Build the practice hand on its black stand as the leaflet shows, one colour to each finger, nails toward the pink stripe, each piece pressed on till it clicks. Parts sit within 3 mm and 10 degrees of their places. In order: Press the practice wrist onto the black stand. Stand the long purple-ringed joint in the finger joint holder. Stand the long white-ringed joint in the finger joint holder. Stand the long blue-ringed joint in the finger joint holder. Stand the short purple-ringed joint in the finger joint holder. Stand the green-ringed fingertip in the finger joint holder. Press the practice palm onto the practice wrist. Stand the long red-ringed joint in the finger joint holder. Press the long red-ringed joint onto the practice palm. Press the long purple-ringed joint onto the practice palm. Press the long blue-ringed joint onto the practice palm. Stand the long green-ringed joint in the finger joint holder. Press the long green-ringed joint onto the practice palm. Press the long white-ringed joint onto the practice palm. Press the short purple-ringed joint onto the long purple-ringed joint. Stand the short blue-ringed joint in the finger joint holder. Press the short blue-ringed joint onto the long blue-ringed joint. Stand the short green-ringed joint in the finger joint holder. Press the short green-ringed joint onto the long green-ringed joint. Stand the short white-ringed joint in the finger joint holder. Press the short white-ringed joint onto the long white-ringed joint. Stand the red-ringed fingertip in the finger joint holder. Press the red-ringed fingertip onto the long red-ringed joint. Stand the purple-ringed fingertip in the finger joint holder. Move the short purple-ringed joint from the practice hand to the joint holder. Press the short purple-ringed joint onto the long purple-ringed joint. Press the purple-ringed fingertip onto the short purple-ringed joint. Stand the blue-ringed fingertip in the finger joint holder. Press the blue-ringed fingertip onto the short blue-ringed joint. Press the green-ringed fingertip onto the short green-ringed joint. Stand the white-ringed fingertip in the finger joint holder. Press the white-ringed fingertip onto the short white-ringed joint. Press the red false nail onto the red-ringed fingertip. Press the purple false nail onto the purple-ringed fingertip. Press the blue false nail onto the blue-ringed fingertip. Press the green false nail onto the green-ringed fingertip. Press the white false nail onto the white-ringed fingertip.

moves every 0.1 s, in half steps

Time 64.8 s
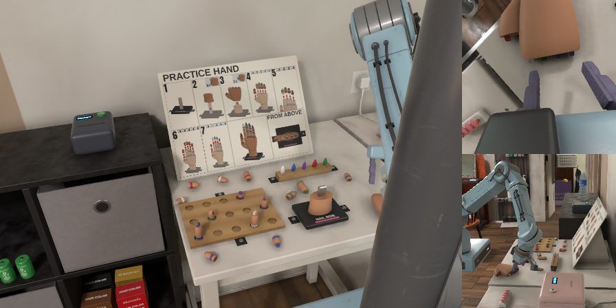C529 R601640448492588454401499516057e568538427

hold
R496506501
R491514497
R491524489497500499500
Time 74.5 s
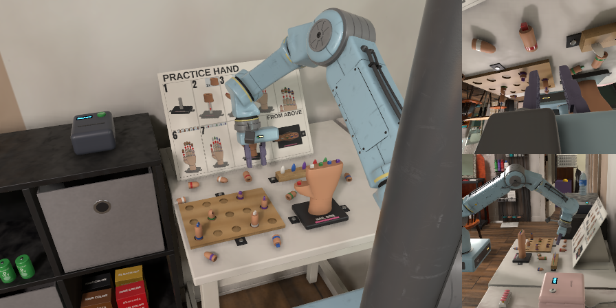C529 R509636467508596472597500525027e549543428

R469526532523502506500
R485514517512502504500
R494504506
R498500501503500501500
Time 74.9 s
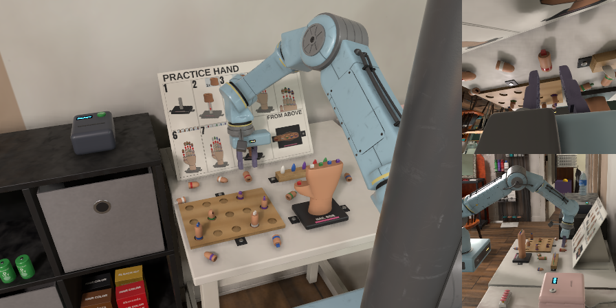C529 R504640471504598482597500524027e547545428

R500500500
hold
hold
R502506499
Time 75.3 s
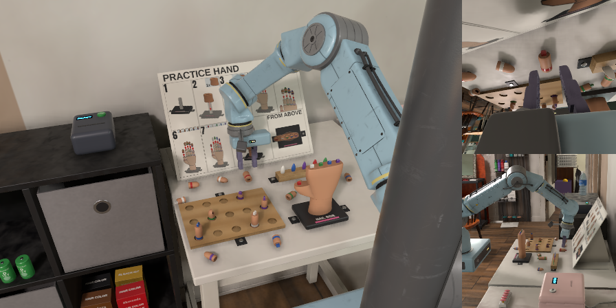C529 R504640471504598483597500524027e547545428

R501514497500502500500
R501528494
R500536493e503518512
R501532494
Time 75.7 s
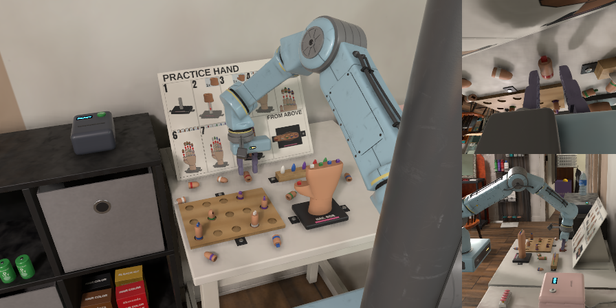C529 R505645470504598483597500523027e547547430

R502520499500500500488
R501508497
hold
R500500500
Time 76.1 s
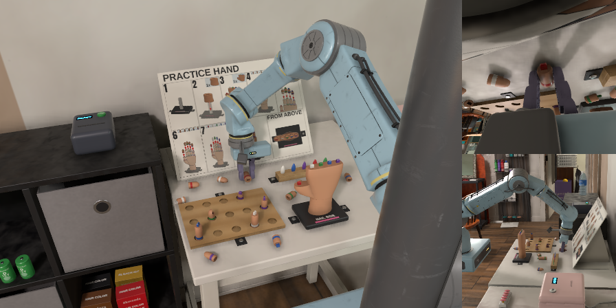C529 R505648470504598483597500523018e547548431

R500500500500500500495
R500494500500502500500
R500490500500508500500
R499490496502526499500
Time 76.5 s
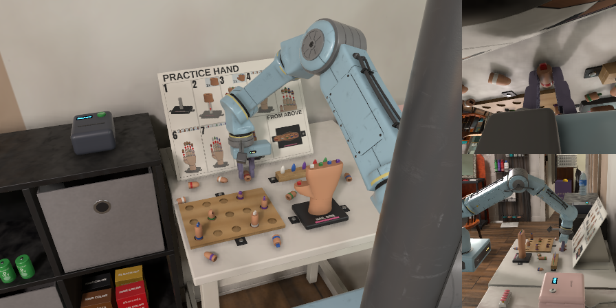C529 R505647470504598483598500522018e547548430

R499494491503546501500
R500496488503564501500
R501498487503576501500
R500498486501582502500
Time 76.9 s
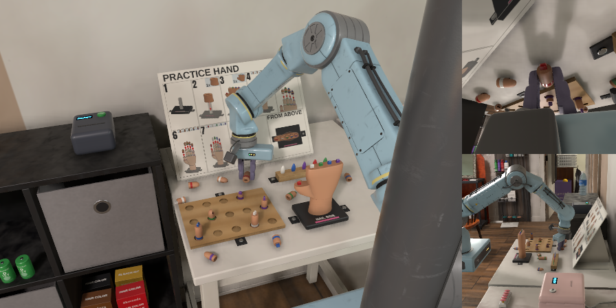C529 R505646467496599485597500475018e547543427

R500498486498580501500
R501504490497568502500
R499508491497550502500
R499508496498528501500
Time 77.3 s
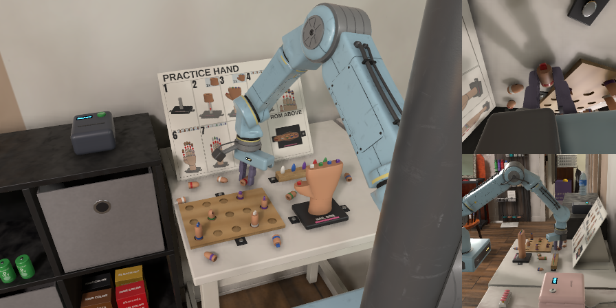C529 R505647465488598487572500431018e547539425

R499506498500510500500
hold
R500502500
hold
hold
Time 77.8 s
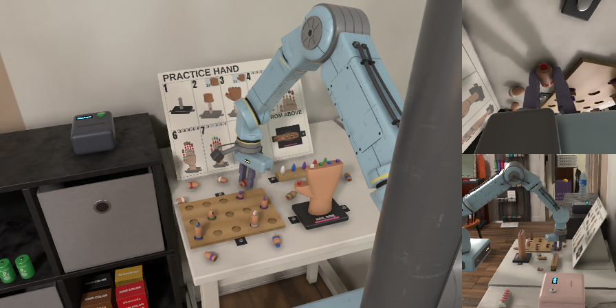C529 R505648465488598488569500428018e546540425

R501500502500500500510
hold
R500500500
hold
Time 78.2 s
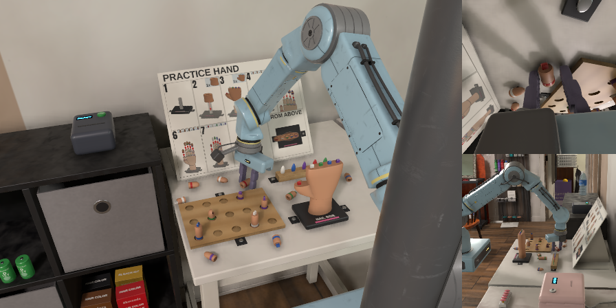C529 R505648465488598488569500428028e546540425

hold
R498500501
R498498504
R498488504
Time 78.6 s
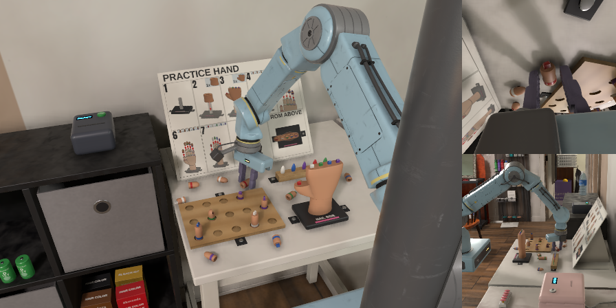C529 R504648465488598488569500428028e546540425

R498474501501496502500
R502454499501480504500e525478491
R504446499502464506500e538478492
R507460500503446512500e542490502
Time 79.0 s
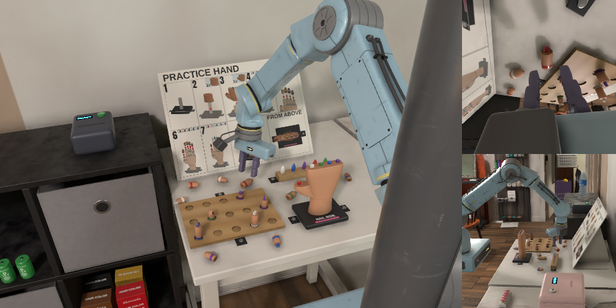C529 R505638465486598487582504443028e551536423

R506482498505430516500e544504512
R507498500506422517500
R507500500508420519500
R509500499507420522500
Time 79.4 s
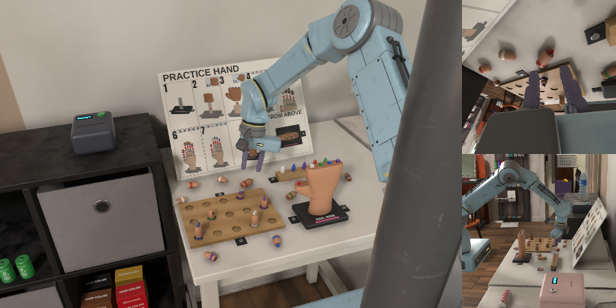C529 R506636465482597482598518498028e560538426

R510502501510422522500
R510502501511422524500
R507500500511422524500
R507500500514422525500
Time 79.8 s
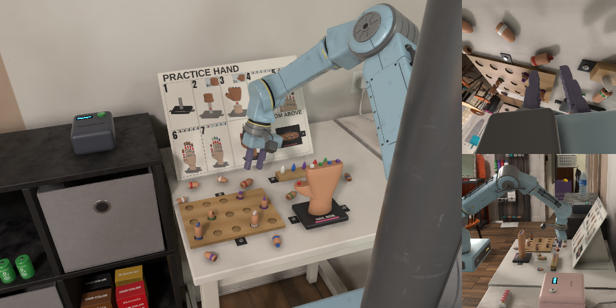C529 R508637465477595478582531548028e570543430

R509500499514424525500
R509500499515424526500e546534515
R507502500516424528500e549538516
R509502499516424528500
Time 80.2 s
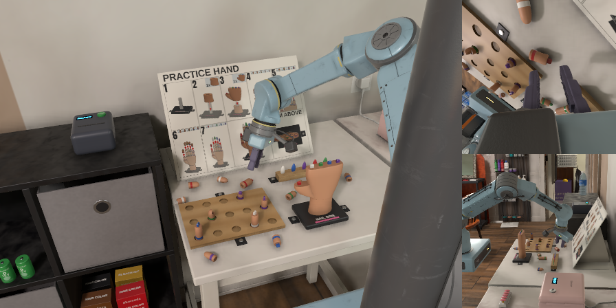C529 R510637465472592473527535590028e580550433

R509500499517424530500
R507500500518426531500
R509500499520426530500
R509502499520428530500
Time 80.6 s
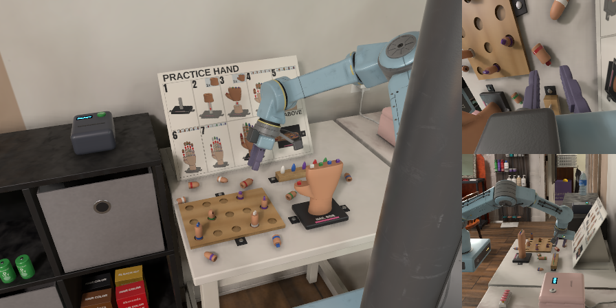C529 R512636465468589468467521592028e587557436

R507502500521430532500
R507508500517444527500
R504516499513458520500e523540509
R503518501506476513500e513532508
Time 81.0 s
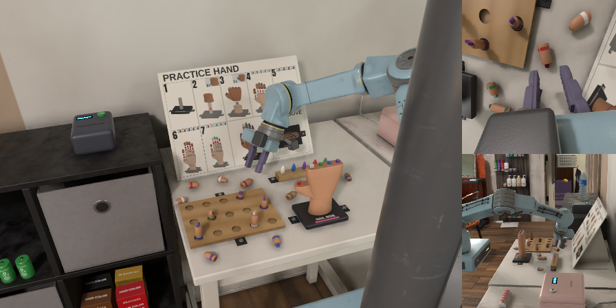C529 R513639465464587465432501574028e593565438

R501516502502492506500e503516505
R500508500501498502500e501506502
hold
hold
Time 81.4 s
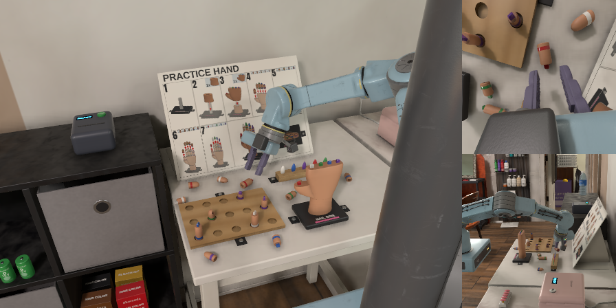C529 R513640465463586465431500572028e594567438

R498504497501500497500
R494512494
R489522490
R488530489
